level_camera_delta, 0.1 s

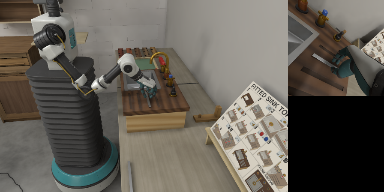R 26 606 961, 0 100 0, 99 0 14, 15, tips 15 32 124, 23 61 125, 6 62 125, -10 42 56, -22 42 51. Base. Camera 786, 0 54 84, 100 -1 0

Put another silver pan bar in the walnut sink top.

R494473475500500500505t500498500i500503500m500503500r500499504l500499503 B500500500
